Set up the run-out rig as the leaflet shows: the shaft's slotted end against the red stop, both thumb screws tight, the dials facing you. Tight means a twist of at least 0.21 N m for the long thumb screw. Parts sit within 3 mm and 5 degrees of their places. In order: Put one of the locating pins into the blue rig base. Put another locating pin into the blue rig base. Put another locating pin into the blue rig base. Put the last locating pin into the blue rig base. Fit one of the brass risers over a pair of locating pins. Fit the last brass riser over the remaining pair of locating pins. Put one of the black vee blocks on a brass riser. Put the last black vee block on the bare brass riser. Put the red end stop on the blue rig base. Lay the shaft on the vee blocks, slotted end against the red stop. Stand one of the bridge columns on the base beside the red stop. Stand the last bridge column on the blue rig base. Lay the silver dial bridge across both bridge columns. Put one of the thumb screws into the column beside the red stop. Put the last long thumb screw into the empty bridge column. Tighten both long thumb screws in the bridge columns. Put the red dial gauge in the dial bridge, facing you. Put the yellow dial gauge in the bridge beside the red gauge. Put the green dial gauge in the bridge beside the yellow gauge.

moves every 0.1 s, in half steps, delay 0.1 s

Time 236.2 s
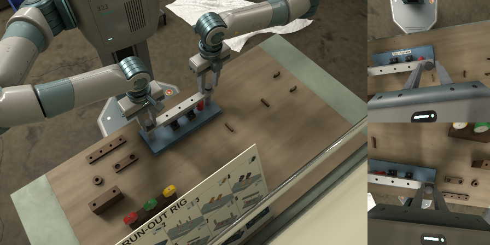C560 R468715369500600501419501441028e392631334 L519714405500600500581500559046e591655448

hold
R499498504500526500500 L499498504500500500470
R499498502500554500500e503490503 L499498502500504500500
R499498502500588500500 L499498502500524500500
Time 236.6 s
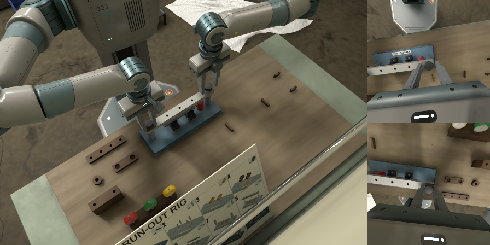C560 R468715369500600501414501448028e393631334 L519714405500600500581500559030e591655448

R499498502500610500500e504482506 L497498501500550500500
R499498502500624500500 L497498501500580500500
R499498502500628500500e505476508 L497498501500602500500
R499498502500630500500 L497498501500616500500
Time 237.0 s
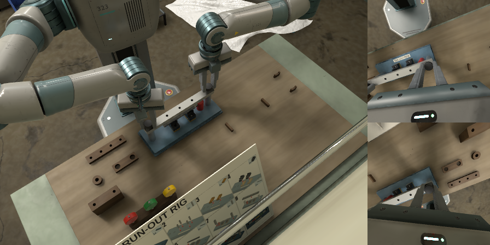C560 R468715369501600500401501515028e393627335 L519714405500600500596500527027e591656448

R499498502500630500500 L497498501500622500500
R499498502500630500500e508478507 L497498501500622500500
R499498502500630500500 L497498501500622500500
R497498501500630500500e509474510 L497498501500622500500
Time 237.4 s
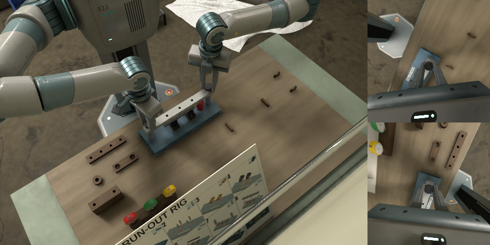C560 R468715369501600500444501583028e394622337 L519714405500600500588500453027e591658447

R497498501500630500500 L497498501500622500500
R497498501500628500500e508472512 L497498501500622500500
R497498501500628500500 L497498501500622500500
R497498501500630500500 L497498501500622500500e500506500
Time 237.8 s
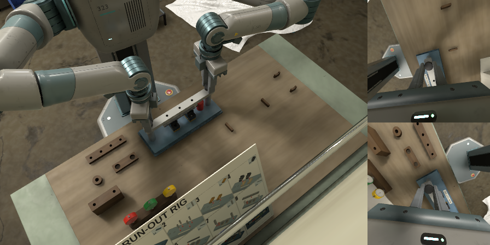C560 R468715369500600499522501597028e395617339 L519714405500600500530500405027e591661447

R497498501500630500500 L497498501500622500500
R497498501500630500500e511470515 L497498503500622500500
R497498501500628500500 L497498503500622500500
R497498503500628500500 L497498503500622500500
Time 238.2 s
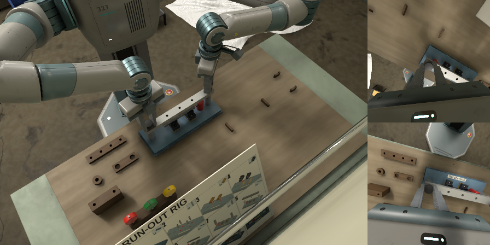C560 R468715369499600500587501550028e397611342 L519714405500600500454500411027e591662447

R497498503500630500500e513468518 L497498503500622500500e500504500
R497498503500630500500 L497498503500622500500e502482505
R497498503500626500500 L497498503500622500500
R497498503500608500500 L497498503500622500500
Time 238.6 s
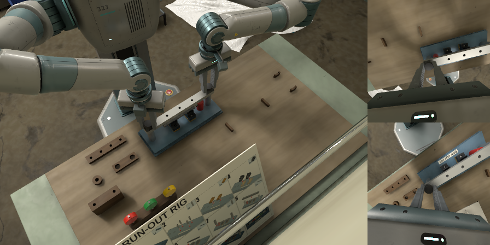C560 R468715369499600500596501471028e399605345 L519714405500600500405500468027e591660447

R497498503500586500500 L497498503500622500500
R497498503500552500500 L497498503501622498500
L499498504501618498500e499506497
L499498504501602498500
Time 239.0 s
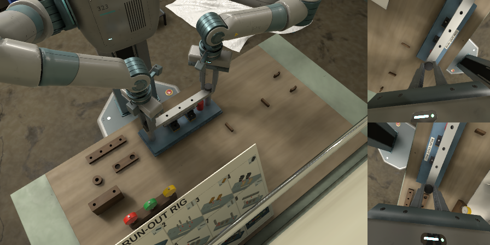C560 R468715369500600501570501429028e400602347 L519714405500600500410500544027e591662447

L499498504500580500500
L499498504500548500500
hold
hold
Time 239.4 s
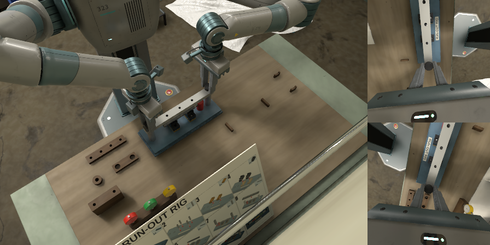C560 R468715369500600501570501428028e400602347 L519714405500600500438500579027e591662447

hold
R497498503500500500512 L499498502501500498512
hold
L497498501
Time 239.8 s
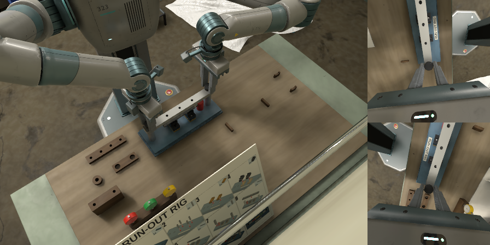C560 R468715369500600501569501428040e400602347 L519714405500600500440500580039e591662447

hold
R500498500500496500500 L497498501500494500500
R500496500500476500500 L497498501500474500500
R499494502500448500500 L499498502500448500500
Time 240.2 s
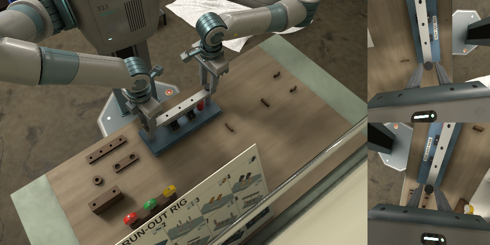C560 R468715369500600501571501429040e400602347 L519714405500600500437500578039e591662446

R497494501500416500500e492522486 L497498501500416500500
R497494501500394500500 L497498501500392500500
R498494499500380500500 L497498501500378500500
R498494499498376499500e491528484 L499498502500372500500e503488503
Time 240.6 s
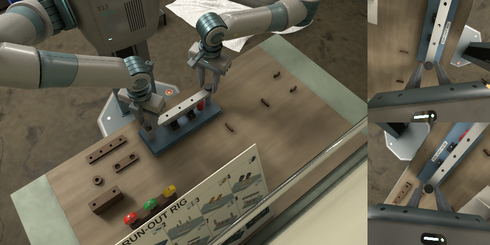C560 R468714369499600500597501476040e398607344 L519714405500600500406500534039e591661447

R500494500498374499500 L499498502498370499500
R499496502500374500500 L499498502498372499500
R499498502500374500500 L497498501500372500500
R497500501500374500500 L497500501500372500500
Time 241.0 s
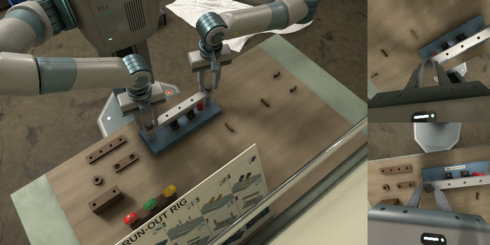C560 R468714369499600499585501553040e396612341 L519714406500600500411500455039e591659447

R499498502501374498500 L497498501500372500500
R497498501500376500500e490532486 L499498502500372500500e501486503
R497498501500376500500 L499498502500372500500
R499498502500374500500e495526490 L499498502500372500500
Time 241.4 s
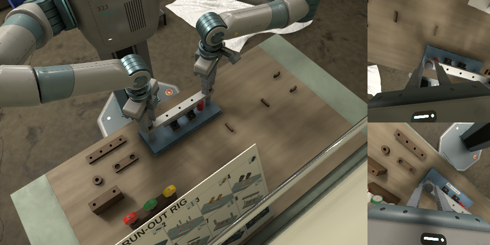C560 R468714369500600499521501598040e394618338 L519714405500600500472500404039e591657448

R499500502500374500500 L497498501500372500500
R499500502500374500500 L497498501500372500500
R497500501500374500500e495530490 L497498501500372500500
R497498501500374500500 L497498501500370500500
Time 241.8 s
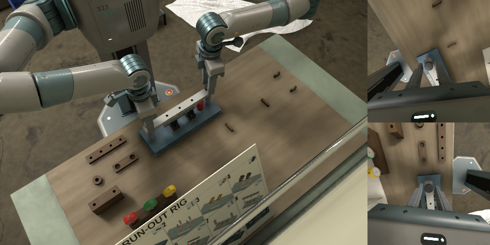C560 R469714369501600499444501583040e393624336 L519714405500600500551500414039e591655448

R499498502500376500500 L497498501500370500500
R499498504500376500500e499526491 L497498501500372500500e499486502
R499498502500374500500 L499498502500372500500
R497500501500374500500e498522493 L499498502500372500500
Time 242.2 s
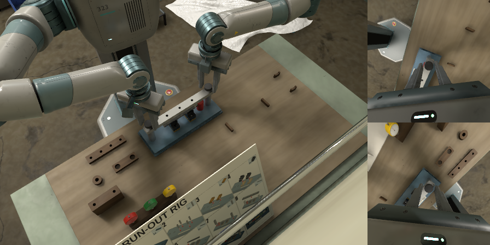C560 R469714369501600500402501519040e392628335 L519714405500600500598500478039e591653448

R497500501500374500500 L499498502500372500500
R497498501500374500500 L497498501500372500500
R497498501500374500500e502524494 L497498501500372500500
R499498502500378500500 L497498501499372502500
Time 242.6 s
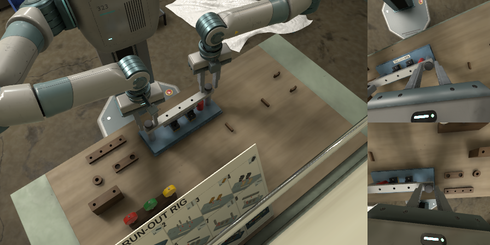C560 R468714369501600501419501442040e392632333 L519714405501600500583499556039e591651448

R499500502500396500500 L497498501497372501500
R499500502500418500500e503514497 L499498502500374500500
R497498501498450499500 L499498502500392500500
R497498501498478499476 L497498501500416500477e501488503
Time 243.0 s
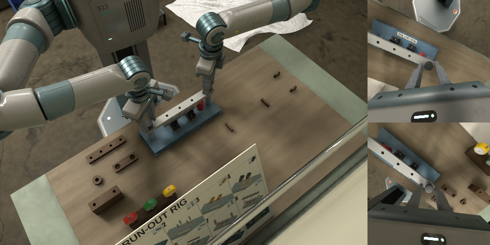C560 R468714369500600501468501405040e392634333 L519714405500600500517500599039e591649449

L497498501500450500500
hold
L499498502500494500500
hold
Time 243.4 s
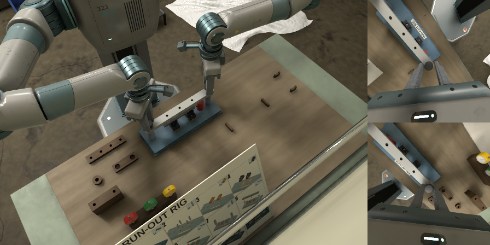C560 R468714369500600501473501404027e392634333 L519714405500600500487500599039e591648449

hold
R499498502500504500500 L499500502500504500500
R499498502500524500500 L499500502498526499500
R499498502500552500500 L499500502498552499500
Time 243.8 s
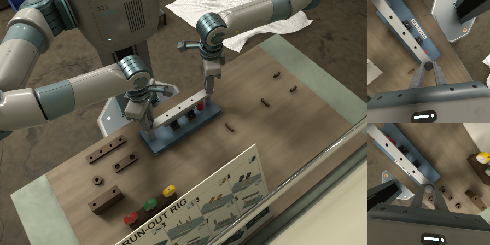C560 R468714369500600501471501404027e392634333 L519714405500600500489500599027e591648449

R499498502500584500500e501488503 L499500502500584500500
R499498502500610500500 L499500502500610500500
R499498502500622500500e500482504 L499500502500624500500
R499498502500628500500 L497500501500628500500
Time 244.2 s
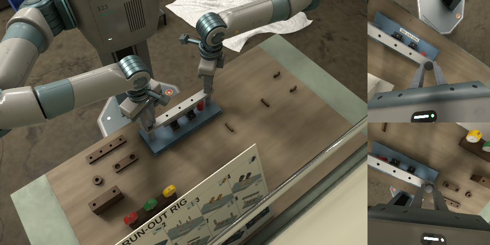C560 R468714369500600500425501434027e392632334 L519714405500600500543500590027e591650449

R499498502500628500500e502476507 L497500501500628500500
R499498502500628500500 L497500501500628500500
R499498502500628500500 L497500501500628500500
R499498502500628500500e504480506 L497500501500630500500e501510498
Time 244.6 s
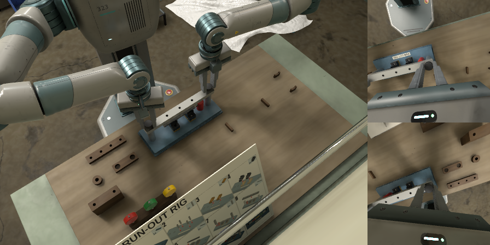C560 R468714369501600500400501509027e393628335 L519714405500600500595500531027e591653448

R499498502500628500500 L497500501500630500500
R499498502500628500500e505474508 L497500501500628500500
R499498502500628500500 L497500501500628500500
R499498502500630500500e507472509 L497500501500628500500
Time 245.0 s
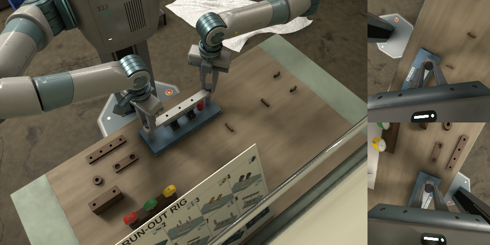C560 R468714369500600500438501578027e393623336 L519714405500600500588500452027e591654448

R497498501500630500500 L497500501500630500500
R497498501500628500500 L497500501500630500500
R497498501500628500500e508474512 L497500501500628500500
R497498501500628500500 L497500501500628500500
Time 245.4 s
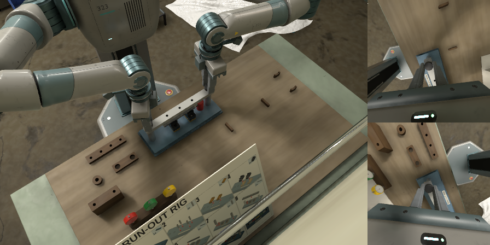C560 R468714369500600500515501599027e395618338 L519714405500600500524500403027e591656448

R497498501500628500500 L497500501500628500500
R497498501500628500500e511470515 L497500503500630500500e501508498
R497498501500628500500 L497500503500630500500
R497498501500630500500 L497500503500628500500
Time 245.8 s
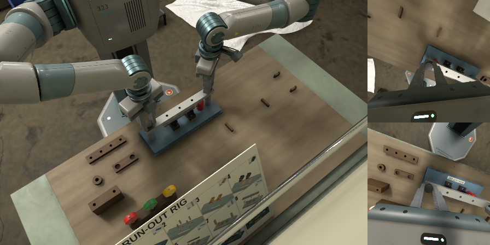C560 R468714369500600500582501557027e396612341 L519714405500600500446500416027e591658447

R497498501500630500500 L497500503500628500500
R497498503500628500500e514466520 L497500503500628500500
R497498503499628502500 L497500503501630498500
R499498504499624502500 L497500503501630498500
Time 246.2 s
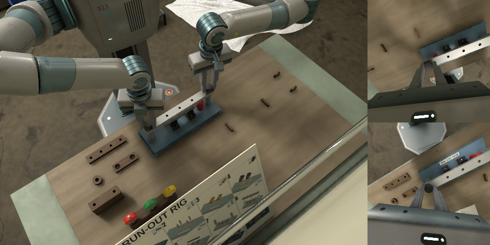C560 R468714369500600500598501479027e398606345 L519714405500600500402500482027e591660447

R499498504500608500500 L497500503501628498500
R499498502500584500500 L497500503501624498500
R499498502500552500500 L499500504500608500500e496506499
L499500502500586500500
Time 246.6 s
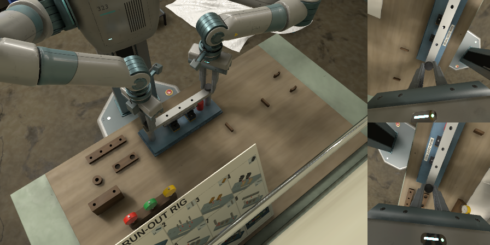C560 R468714369499600500566501425027e400601348 L519714405500600500418500558027e591662447

L499500502500552500500
hold
hold
hold
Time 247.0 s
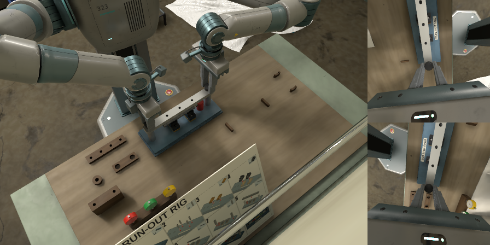C560 R468714369499600500561501421027e400601348 L519714405500600500440500580027e591662447

hold
R499498504500500500512 L499500504500500500512
hold
R497498501
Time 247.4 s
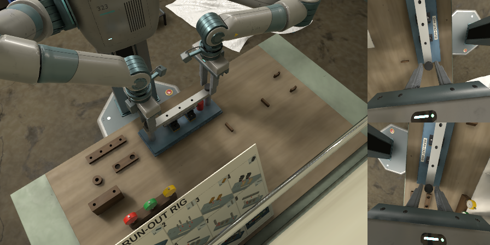C560 R468714369499600500561501421039e400601348 L519714406500600500440500580039e591662447

hold
R497500501500486500500 L498498499501486498500
R497500501500462500500 L498498499501462498500
R497500501500432500500 L497498501500430500500
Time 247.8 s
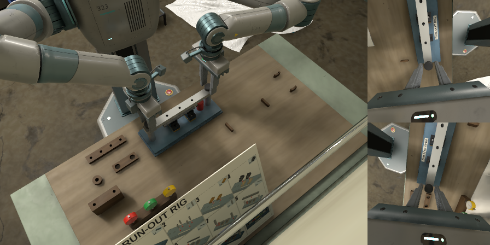C560 R468714369499600500568501427039e400602347 L519714405500600500433500574039e591662447

R497498501500402500500e490530481 L497498501500402500500
R497498501500382500500 L497498501500382500500
R497498501500374500500 L497498501500374500500
R500500500500372500500e489536479 L497498501498372499500
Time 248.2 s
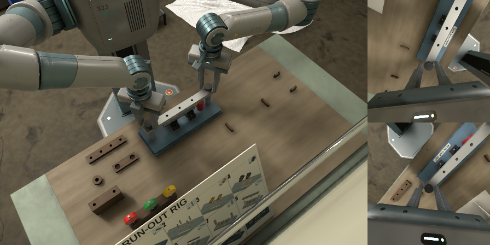C560 R468714369499600500599501487039e398608343 L519714405500600500401500515039e591661447

R499500502500372500500 L497498501498372499500e503486503
R497498501500372500500 L499498502500372500500
R497498501501372498500 L499498502500372500500
R497498501501372498500e489536483 L499498502500372500500
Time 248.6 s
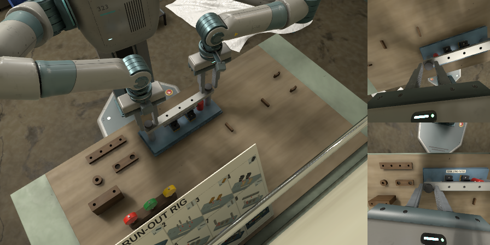C560 R468714369499600499578501563039e396614340 L519714405500600500421500438039e591659447

R498500499500372500500 L497498501500372500500
R499500502500372500500 L497498501500372500500
R499500502500372500500e494532487 L497498501500372500500
R499498502500372500500 L497498501500372500500
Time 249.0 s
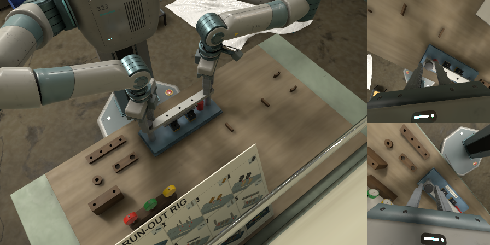C560 R468714369500600499507501600039e394619338 L519714405500600500491500400039e591657448

R499498502500372500500 L497498501500372500500e501486503
R499498502500372500500 L499498502500372500500
R497500501500372500500e493524491 L499498502500372500500
R497500501500372500500 L497498501500370500500
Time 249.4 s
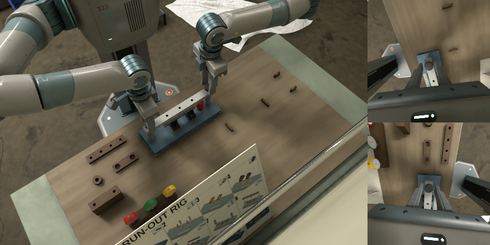C560 R469714369500600499432501574039e393624336 L519714405500600500566500425039e591655448

R497498501500372500500 L497498501500370500500
R499498502500372500500e497528490 L497498501500372500500
R499498502500372500500 L499498502500372500500
R499500504500372500500e498524493 L499498502500372500500
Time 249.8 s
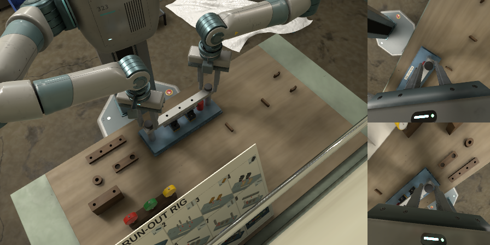C560 R468714369501600500400501501039e392629334 L519714405500600500600500497039e591653448

R499500504500372500500 L499498502500372500500
R497500501500370500500e500522494 L497498501500372500500e499486504
R497498501500370500500 L497498501500372500500
R497498501500372500500 L497498501500372500500
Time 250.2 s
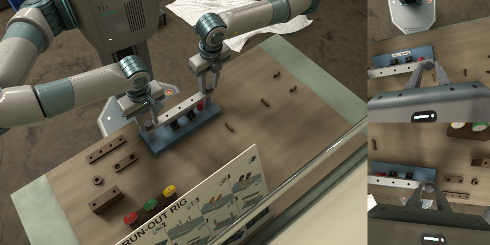C560 R468714369501600501431501428039e392633333 L519714405500600500570500571039e591651448

R497498501500372500500e502524494 L497498501500372500500
R500498500500384500500 L497498501500382500500
R497498501500402500500 L497498501498402499500
R499500502498432499477e503508499 L499498502498432499477
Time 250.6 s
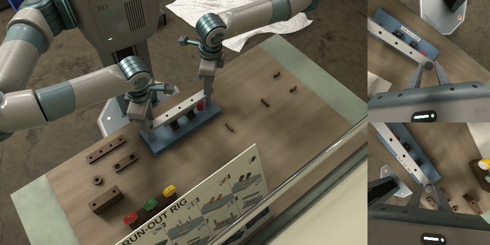C560 R468714369500600501498501400039e392637332 L519714405501600500504500600039e591649448

R497498501498464499500
L499498502499488502500
hold
R499498502500514500500 L499498502500512500500
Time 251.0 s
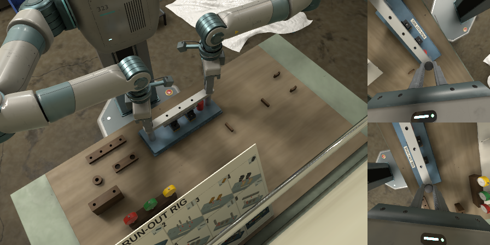C560 R468714369500600501514501401027e392636333 L519714405500600500488500599027e591649449

R499498502500538500500 L499498502500538500500
R499498502500570500500 L499498502500570500500
R499498502500598500500e501488503 L499498502500598500500
R499498502500618500500 L499498502500616500500
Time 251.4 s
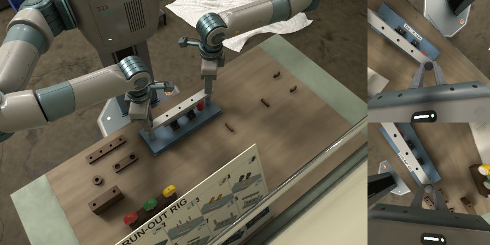C560 R468714369500600501476501403027e392635333 L519714405500600500526500597027e591650449

R499498502500626500500e500478504 L497498501500626500500e497506497
R499498502500628500500 L497498501500628500500
R499498502500628500500 L497498501500628500500
R499498502500630500500e502480505 L497498501500628500500
